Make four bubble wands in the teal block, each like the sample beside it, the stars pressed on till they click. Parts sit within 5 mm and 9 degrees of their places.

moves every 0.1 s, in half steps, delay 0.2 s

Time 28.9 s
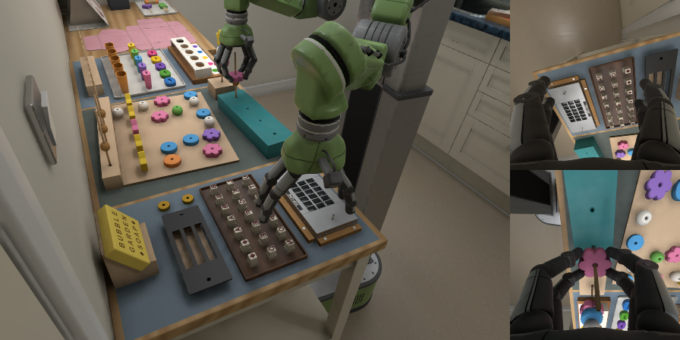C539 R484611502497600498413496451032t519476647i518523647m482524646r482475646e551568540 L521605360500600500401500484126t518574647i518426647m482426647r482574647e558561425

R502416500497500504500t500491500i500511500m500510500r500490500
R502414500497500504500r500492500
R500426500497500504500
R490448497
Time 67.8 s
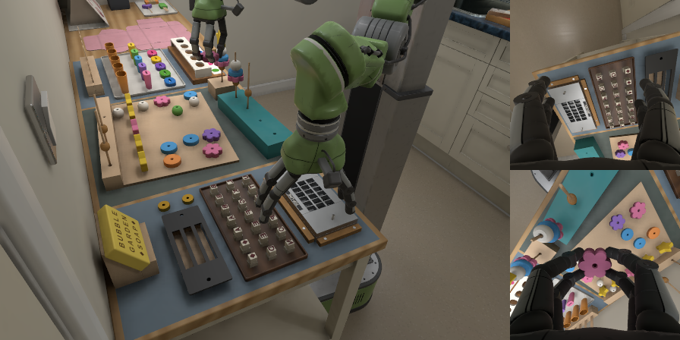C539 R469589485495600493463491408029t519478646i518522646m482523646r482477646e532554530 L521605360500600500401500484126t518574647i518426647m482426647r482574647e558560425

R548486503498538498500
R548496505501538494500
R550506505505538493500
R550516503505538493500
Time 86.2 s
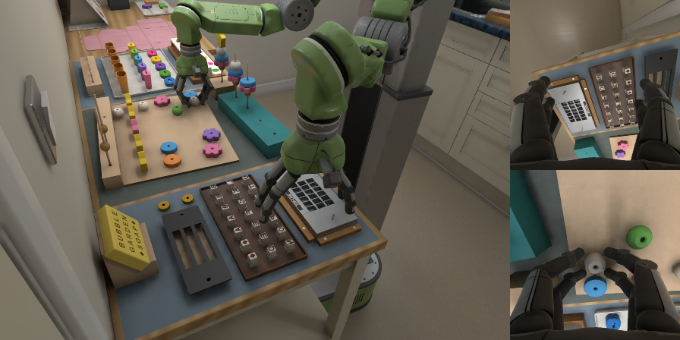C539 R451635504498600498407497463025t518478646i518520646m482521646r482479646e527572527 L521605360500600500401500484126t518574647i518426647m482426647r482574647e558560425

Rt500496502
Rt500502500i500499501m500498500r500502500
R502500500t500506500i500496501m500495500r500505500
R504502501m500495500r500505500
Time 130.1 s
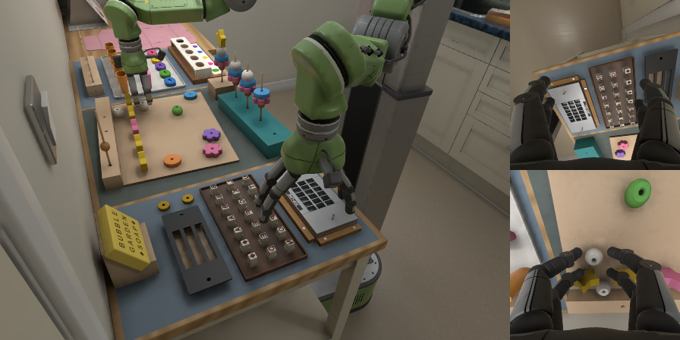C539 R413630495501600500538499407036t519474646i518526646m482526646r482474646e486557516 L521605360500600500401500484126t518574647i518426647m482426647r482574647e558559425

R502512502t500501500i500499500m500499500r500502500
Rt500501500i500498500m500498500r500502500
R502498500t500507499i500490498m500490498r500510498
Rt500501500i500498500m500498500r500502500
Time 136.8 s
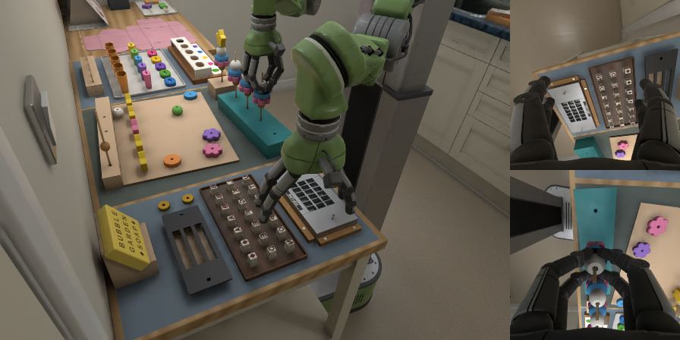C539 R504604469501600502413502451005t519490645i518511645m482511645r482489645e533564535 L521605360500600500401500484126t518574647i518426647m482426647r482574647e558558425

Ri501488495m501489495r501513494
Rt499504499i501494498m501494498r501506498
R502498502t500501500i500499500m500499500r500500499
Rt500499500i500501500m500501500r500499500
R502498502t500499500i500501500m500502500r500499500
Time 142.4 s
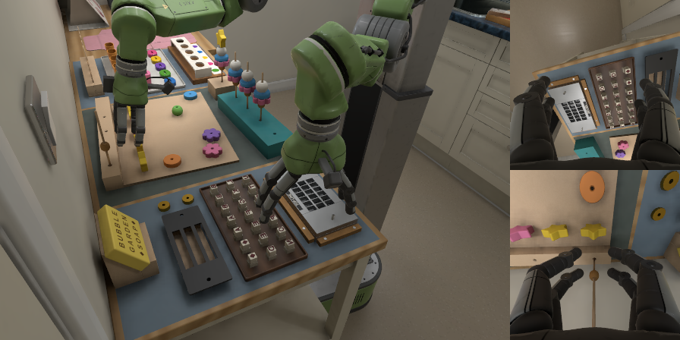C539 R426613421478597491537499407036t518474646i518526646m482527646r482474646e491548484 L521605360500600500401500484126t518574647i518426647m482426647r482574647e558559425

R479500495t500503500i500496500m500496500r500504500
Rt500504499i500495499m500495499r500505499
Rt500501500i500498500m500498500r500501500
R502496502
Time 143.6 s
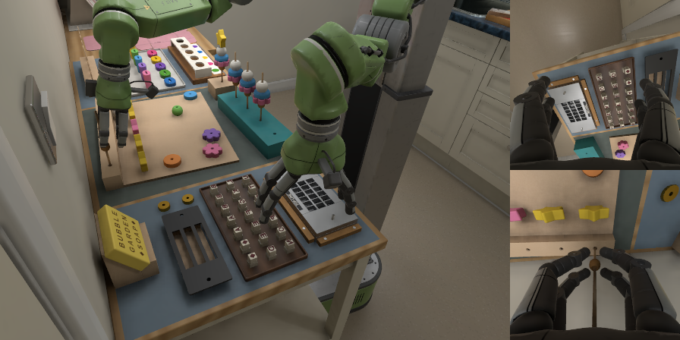C539 R419614418477597491537500407011t519487647i518514647m482515647r482485647e485543480 L521605360500600500401500484126t518574647i518426647m482426647r482574647e558559425

Rt500505500i500494500m500495500r500505500
Rm500495500r500505500
Rt500502499i500497499m500498499r500502499
R502496502t500504497i500493496m500494497r500506497
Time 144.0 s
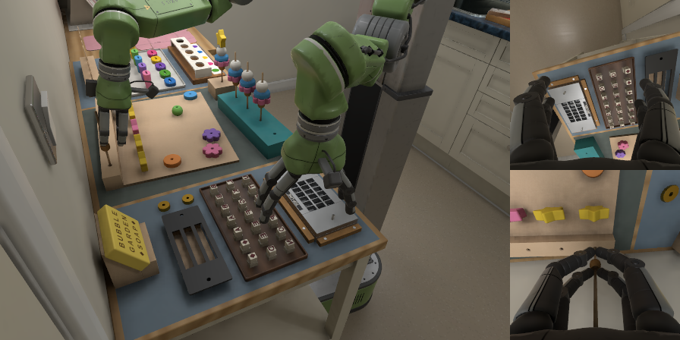C539 R419614418477597491537500407000t519494647i518508647m482510647r482491647e486543480 L521605360500600500401500484126t518574647i518426647m482426647r482574647e558559425

R502488502
R502474502t500504498i500494497
R502460502
R502452502
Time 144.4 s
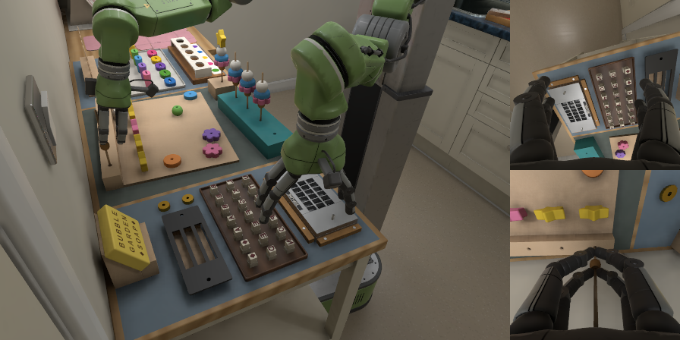C539 R419612418477597491537500407000t519494646i518506647m482509647r482491647e486543480 L521605360500600500401500484126t518574647i518426647m482426647r482574647e558559425

R501456504i500495498
R501464504
R502478502
Ri500496498
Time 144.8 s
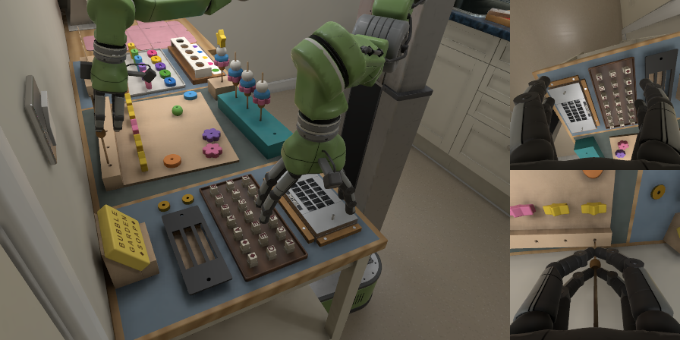C539 R419603418477597491537500407000t519494647i518506647m482509647r482491647e486541481 L521605360500600500401500484126t518574647i518426647m482426647r482574647e558559425

Rt500503499
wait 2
R501498504t500503498
R501498506
R501498506
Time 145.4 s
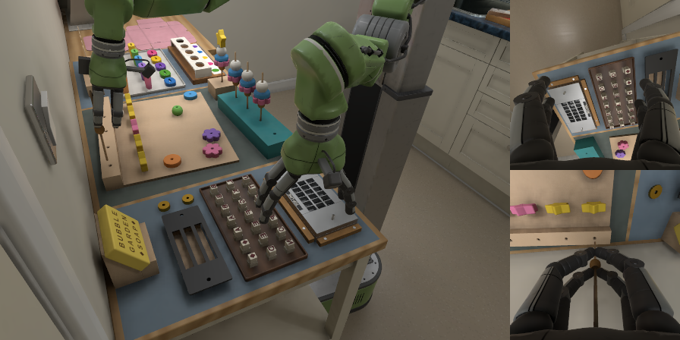C539 R419602418477597491537500407000t519494647i518507647m482509647r482491647e486540481 L521605360500600500401500484126t518574647i518426647m482426647r482574647e558559425

hold
hold
R519492509500508500500
R540484514500516500500i500496498
R563478522500524500500t500502499
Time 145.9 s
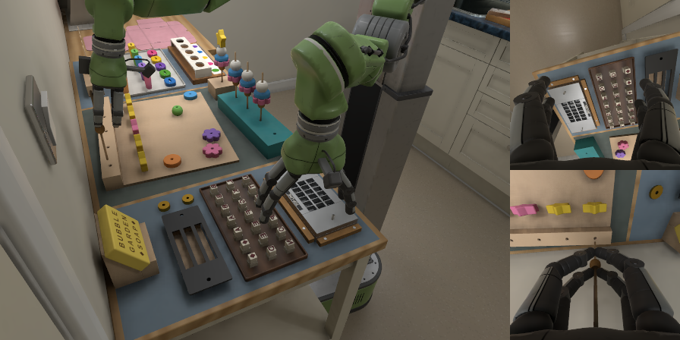C539 R419602419477597491537500407000t519494646i518507646m482509647r482491647e486541481 L521605360500600500401500484126t518574647i518426647m482426647r482574647e558559425

R579474528500532500500
R587472529500536500500
R589470529502538498500e551506522
R589470529502538498500e547500521
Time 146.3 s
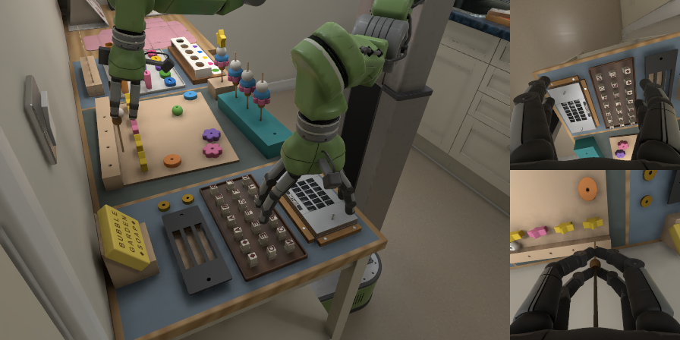C539 R430597422476597494521500402000t519494646i518507646m482509647r482491647e495546485 L521605360500600500401500484126t518574647i518426647m482426647r482574647e558559425

R587472529502538498500e545500521
R589472529502538498500
R589470529502538498500
R589472529500538498500
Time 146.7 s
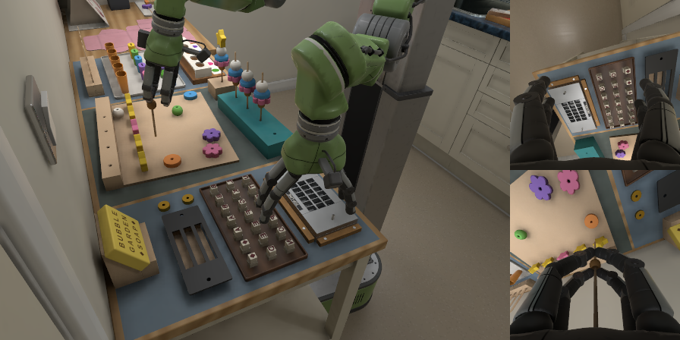C539 R449591428475597501494500400000t519494646i518507646m482509647r482491647e506548491 L521605360500600500401500484126t518574647i518426647m482426647r482574647e558558425

R589474529500538500500
R589486529502538498500
R589498529502536498500
R587514529502536498500
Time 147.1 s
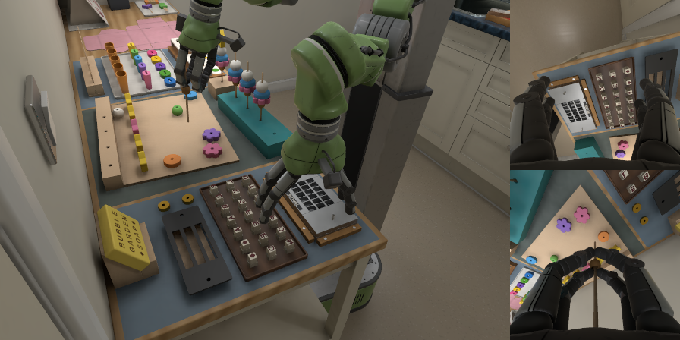C539 R467585434476597507467499406000t519494646i518507646m482509647r482491647e515547496 L521605360500600500401500484126t518574647i518426647m482426647r482574647e558558425

R585526529502538498500
R585532529502538498500
R587536529502538498500
R587536529500538500500
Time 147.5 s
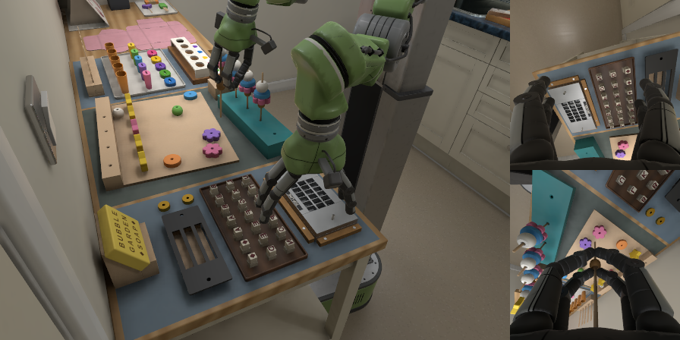C539 R485587440479597514443500418000t519494646i518507646m482509647r482491647e522548501 L521605360500600500401500484126t518574647i518426647m482426647r482574647e558558425

R585534529500536500500
R577532528500534498500
R567528524500530498500i500497499
R550520518500522498500
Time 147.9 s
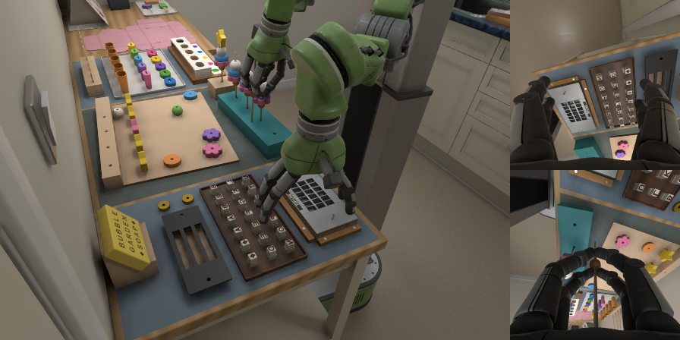C539 R504595446484597519423500436000t519494646i518507646m482509647r482491647e527551508 L521605360500600500401500484126t518574647i518426647m482426647r482574647e558558425

R530512513500514498500
R513506508
hold
R502500502500500500500
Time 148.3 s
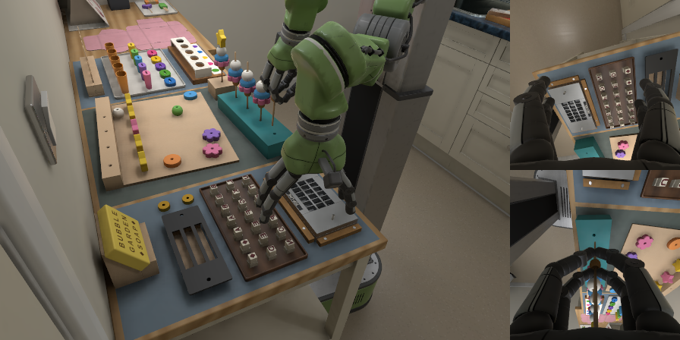C539 R514600449488597522413500450000t519494646i518507646m482509647r482491647e529552511 L521605360500600500401500484126t518574647i518426647m482426647r482574647e558558425

hold
hold
R502504500498500500500
R502510498496500499500
R502514498494500499500
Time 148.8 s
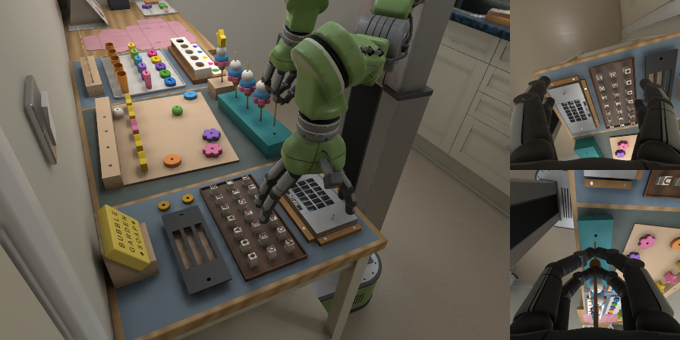C539 R515600449488597522413501451000t519494646i518507646m482509647r482491647e529552511 L521605360500600500401500484126t518574647i518426647m482426647r482574647e558558425

R502514498494500499500
R502514498
R502516500496500499500
R501512504489500494500
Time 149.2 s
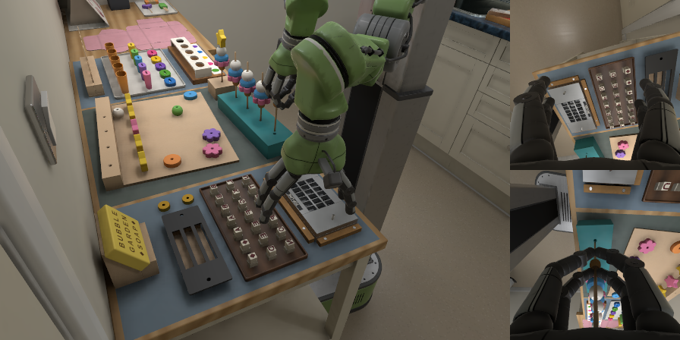C539 R515603448489598519413500451000t519494646i518507646m482509647r482491647e529556512 L521605360500600500401500484126t518574647i518426647m482426647r482574647e558558425

R499506506479500489500
R497504508476500484500
R499504508478500485500e501530536
R499504504485500492500i500496498e500516524
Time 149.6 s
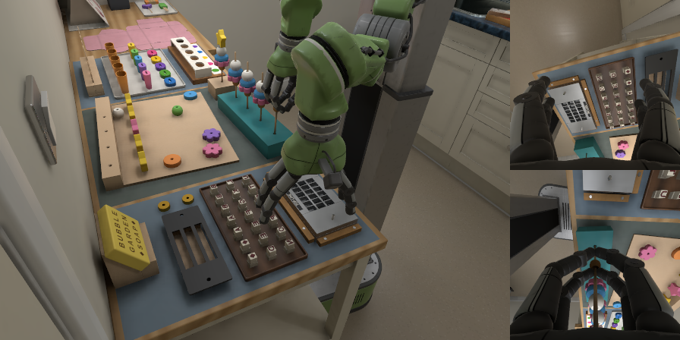C539 R515605448494599509413499451000t519494646i518507646m482509647r482491647e529562515 L521605360500600500401500484126t518574647i518426647m482426647r482574647e558558425

R502506502
R502508502
hold
hold
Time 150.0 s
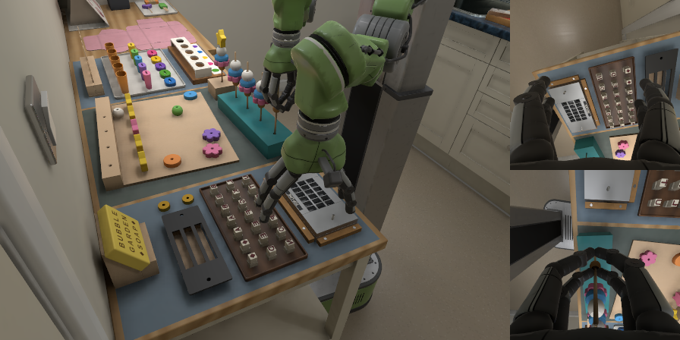C539 R515606448500600500413500451000t519494646i518507646m482509647r482491647e529566520 L521605360500600500401500484126t518574647i518426647m482426647r482574647e558559425

hold
R501502504i500497499
R502498502t500499499i500500499m500497498r500503498
R500496502t500494500i500506500m500502499r500498499
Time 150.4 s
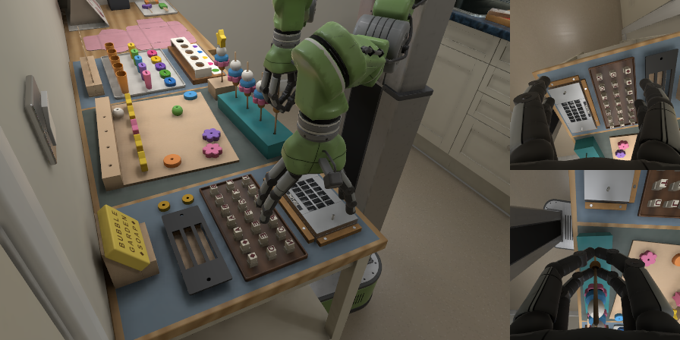C539 R515606448500600500413500451000t519494646i518507646m482509647r482491647e529566520 L521605360500600500401500484126t518574647i518426647m482426647r482574647e558559425

R499498506t500491500i500509500m500505500r500495500
R494506515t500492501i500508501m500506501r500494501
R491516523t500496501m500504501r500496501
R493526521
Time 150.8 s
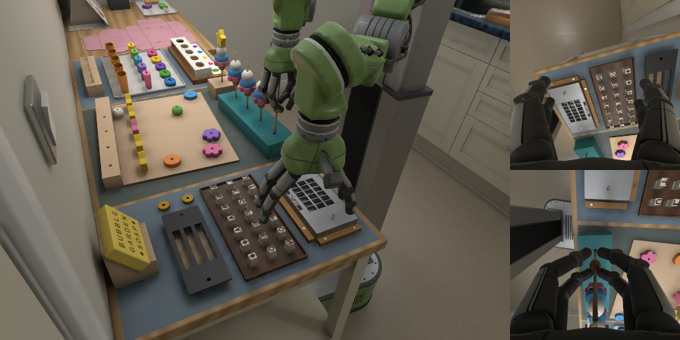C539 R515605449500600500413500451010t519486646i518513646m482512646r482488646e529565521 L521605360500600500401500484126t518574647i518426647m482426647r482574647e558559425

R496534514
R499542506t500501500i500499500
R500544502
R501556506t500501500
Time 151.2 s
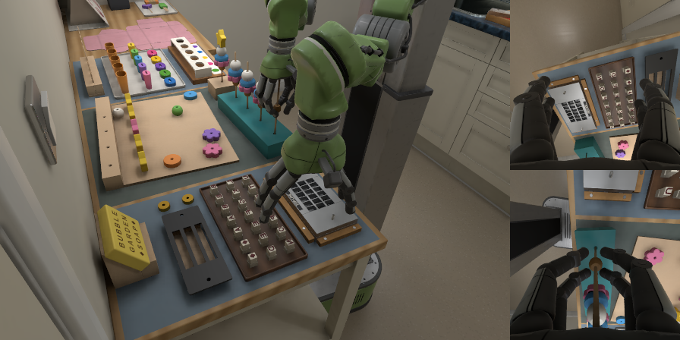C539 R513611452500600500413500451015t519484647i518516647m482514647r482486647e530568524 L521605360500600500401500484126t518574647i518426647m482426647r482574647e558559425

R501556508
R499540508e501532504 Le500498500
hold
R501520508
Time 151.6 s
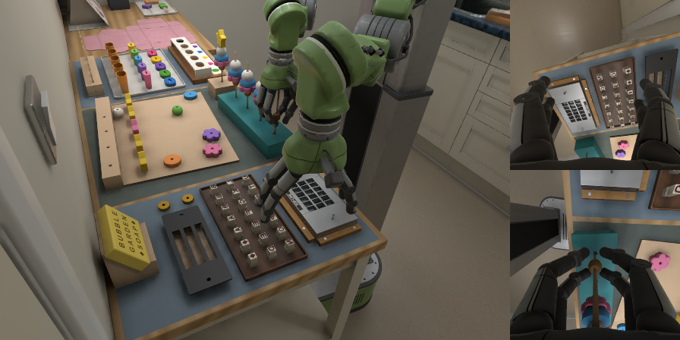C539 R513618451499600499413499451013t519485647i518515647m482514647r482486647e530573525 L522605360500600500401500484126t518574647i518426647m482426647r482574647e558559425

hold
R501516506t500498500i500503500m500503500r500497500
R501496504t500492500i500508500m500508500r500492500
R502474500t500487500i500513500m500513500r500487500
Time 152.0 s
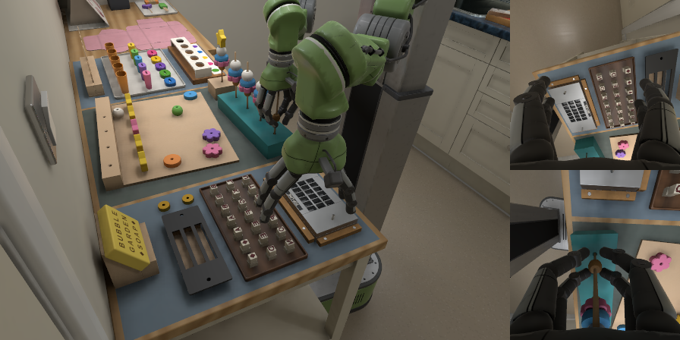C539 R513618451500600499413499451013t519485647i518515647m482515647r482485647e530574525 L521605360500600500401500484126t518574647i518426647m482426647r482574647e558559425

R508462485
R516462472
R524462461
R525460455
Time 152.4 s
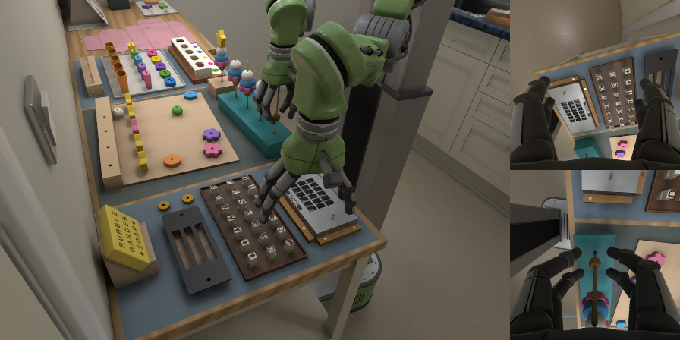C539 R514613449500600500413500451038t519473647i518527647m482526647r482473647e529573523 L521605360500600500401500484126t518574647i518426647m482426647r482574647e558559425

R512468459500496500500
R493482465500492498500
R465494466498488498500
R442504467498482500500
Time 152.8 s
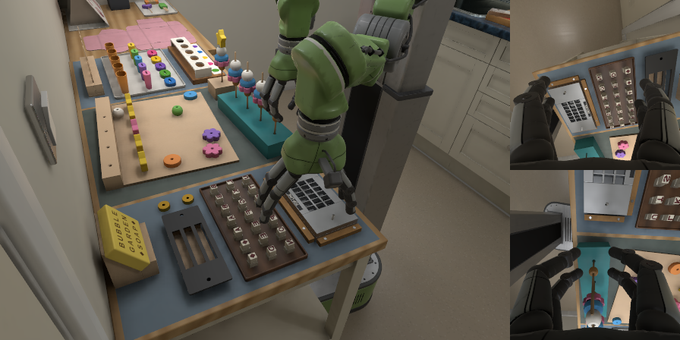C539 R518606440500600501414500449040t519472647i518528647m482528647r482472647e528568513 L521605360500600500401500484126t518574647i518426647m482426647r482574647e558559425

R424514466498474500500
R412520469498470500500
R407530486498468502500
R408538506498468502500
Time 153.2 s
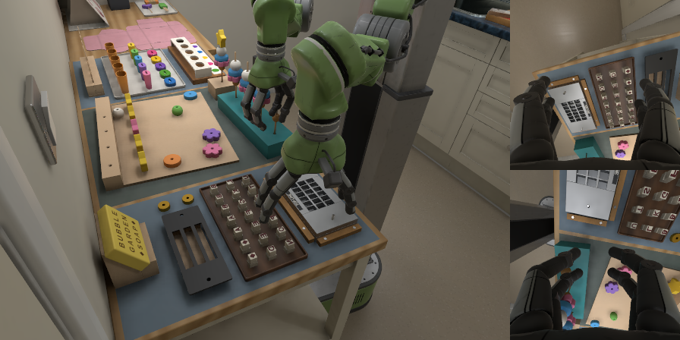C539 R504608433501600501423501437040t519472647i518528647m482528647r482472647e525567505 L521605360500600500401500484126t518574647i518426647m482426647r482574647e558559425

R413544527498468502500
R417548540500470502500
R427546542500474502500
R440538536498478502500
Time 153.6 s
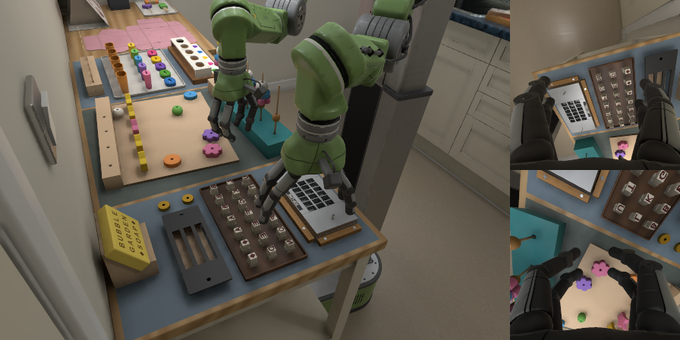C539 R485616434501600500440501420040t519472647i518528647m482528647r482472647e518568502 L521605360500600500401500484126t518574647i518426647m482426647r482574647e558559425

R458526524498484502500
R476516515500490502500
R491506509
hold
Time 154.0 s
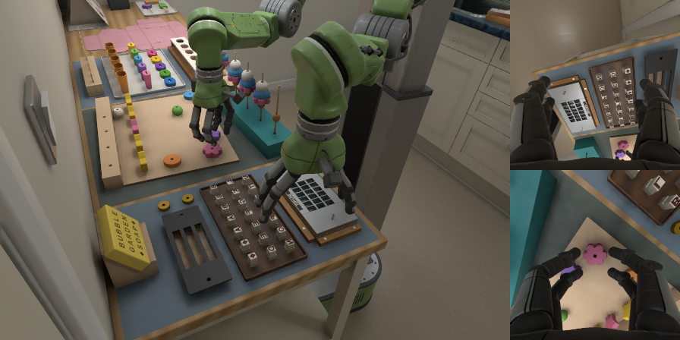C539 R473624440501600500452500412040t519472647i518528647m482528647r482472647e515570505 L521605360500600500401500484126t518574647i518426647m482426647r482574647e558559425

R502498502
hold
hold
hold
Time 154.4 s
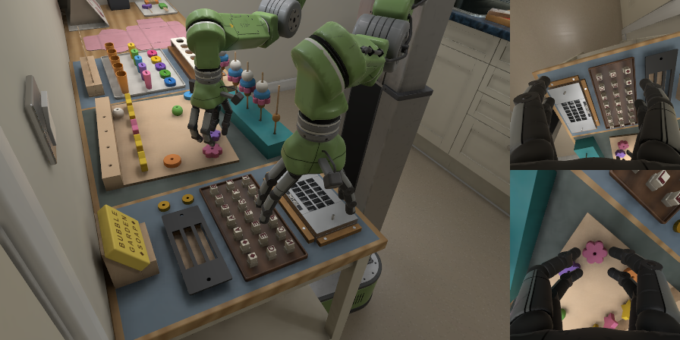C539 R472624441500600500453500412040t519472647i518528647m482528647r482472647e515571505 L521605360500600500401500484126t518574647i518426647m482426647r482574647e558559425

R500500500
hold
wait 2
R510504498492500485500t500495500i500505500m500505500r500495500e494492501
R519512495488500474500t500490500i500510500m500510500r500490500e492490501 Le498504498
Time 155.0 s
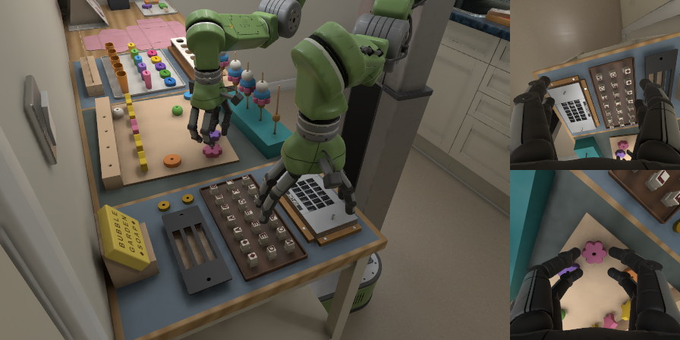C539 R472624440500600500452500412040t519472647i518528647m482528647r482472647e515570505 L521605360500600500401500484126t518574647i518426647m482426647r482574647e558559425

R517528496489500480500e493504505
R510542500
R506542501
R504532501
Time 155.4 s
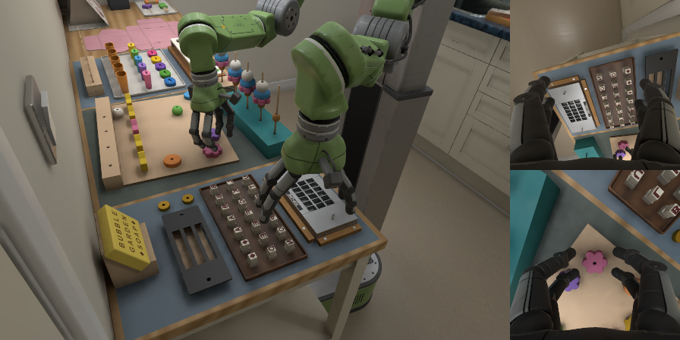C539 R475627439512599494453501412056t519463647i518536647m482536647r482464647e513570505 L521605360500600500401500484126t518574647i518426647m482426647r482574647e558559425

R504520503m500501500
hold
hold
hold
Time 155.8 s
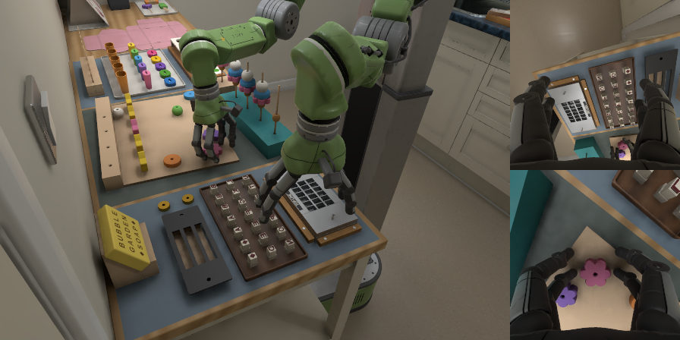C539 R476635439513599494453501412059t519462647i518538647m482538647r482462647e514572505 L521605360500600500401500484126t518574647i518426647m482426647r482574647e558559425

R499500504t500503500i500497500m500497500r500503500
Rt500505500i500495500m500495500r500505500
R499500504t500505500i500495500m500495500r500505500
Rt500505500i500495500m500495500r500505500
Rt500505500i500495500m500495500r500505500
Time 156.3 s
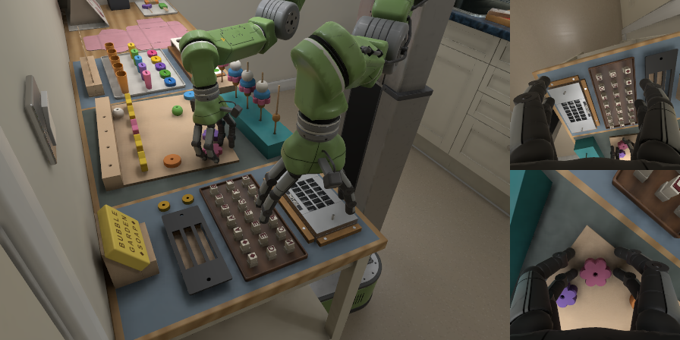C539 R476635439513599493453500412055t519465647i518535647m482536647r482465647e514572506 L521605360500600500401500484126t518574647i518426647m482426647r482574647e558559425

Rt500503499i500495499m500495499r500505499
Rt500505498i500491498m500490498r500510498
Rt500505498r500510497
Rt500503499m500490498r500510498
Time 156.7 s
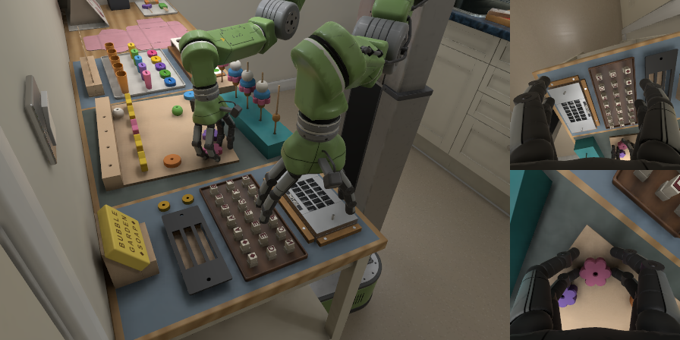C539 R476635439513599493453500412043t519471647i518530646m482533647r482468647e514572506 L521605360500600500401500484126t518574647i518426647m482426647r482574647e558559425

R502496502t500497501i500505501m500497500r500503500
R502480502i500506502m500496500
R504458503m500495500
R515438506500506500500m500494500r500505500
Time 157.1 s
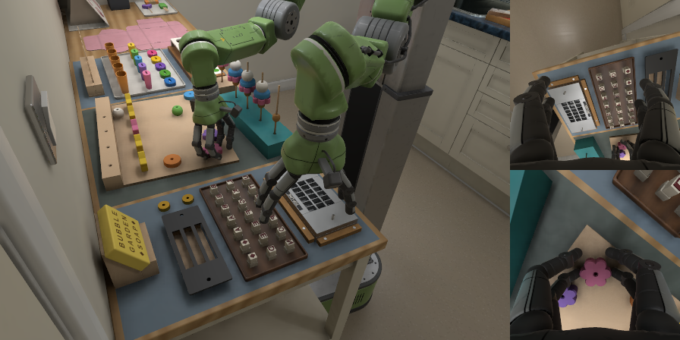C539 R476635439513599493453500412034t518474645i518524645m482532647r482468647e514572506 L521605360500600500401500484126t518574647i518426647m482426647r482574647e558559425

R529424510500514500500m500494499
R539412512500520500500m500493499r500506499
R545408513500522500500r500507499
R547406513500524500500m500493499r500508499
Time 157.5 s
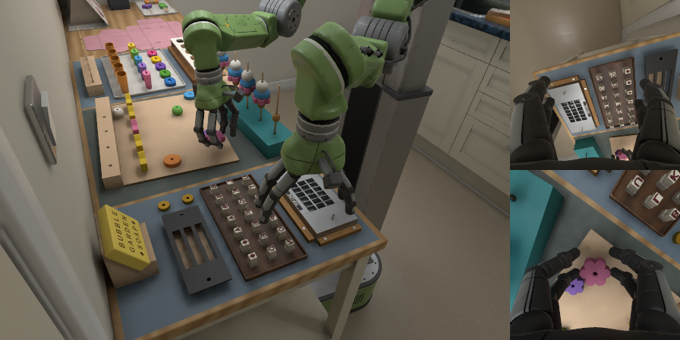C539 R479623440512599492448500414042t518471646i518529647m482532647r482468647e516570507 L521605360500600500401500484126t518574647i518426647m482426647r482574647e558559425

R547406513500524500500m500492499
R547404513500524498500m500491498r500509498e518456515
R549406513500522498500e519440519
R551416514500522500500r500510498e521440523
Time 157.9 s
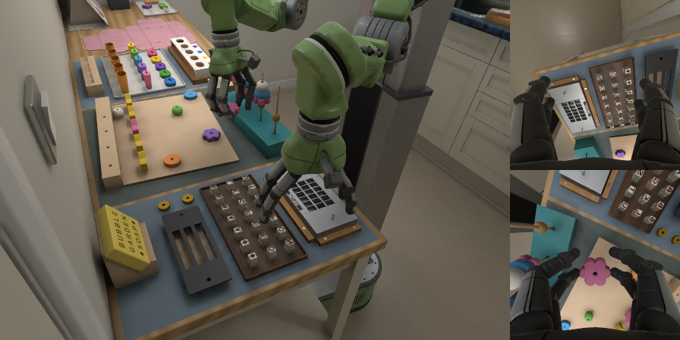C539 R488603442510599490435498424042t518471646i518529647m482532647r482468647e520566511 L521605360500600500401500484126t518574647i518426647m482426647r482574647e558559425

R552432516500522500500m500490498r500510498e521454523
R556454517500522498500r500511498e519474523
R560480517502520498500m500489498
R562506517502520498500r500512497
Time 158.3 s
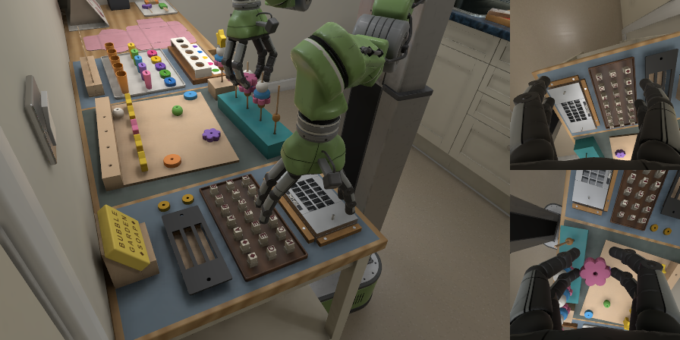C539 R498586445508599487423498436042t518471646i518529647m482531647r482468647e524555516 L521605360500600501401500484126t518574647i518426647m482426647r482574647e558559425

R560520515502518498500m500488497
R545524513502512498500r500513497
R529516508502506498500
R513506506m500487497r500513497
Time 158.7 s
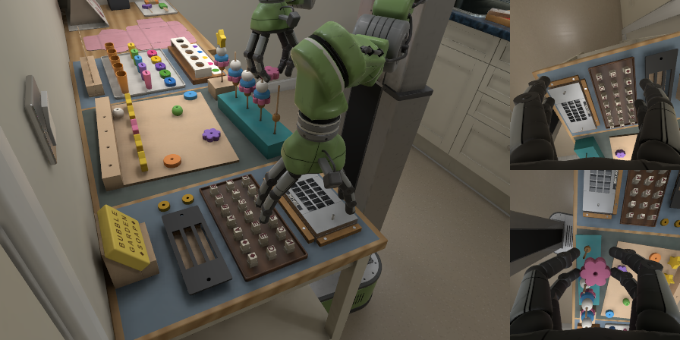C539 R511585448506599488414499448042t518471646i518529647m482532647r482469647e528557521 L521605360500600500401500484126t518574647i518426647m482426647r482574647e558559425

Rr500514497
Rm500486497
R502500502
Rm500485496r500515496
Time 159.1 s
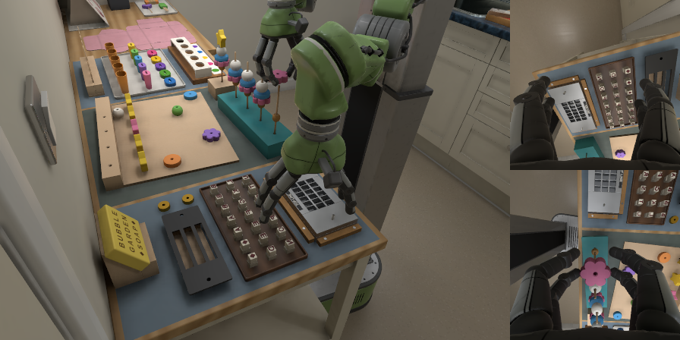C539 R515587449507599488413500451042t518471646i518529647m482531647r482469647e529559523 L521605360500600500401500484126t518574647i518426647m482426647r482574647e558559425

R504502499
R505504497498500500500r500516496
R507506495m500484496
R507506497
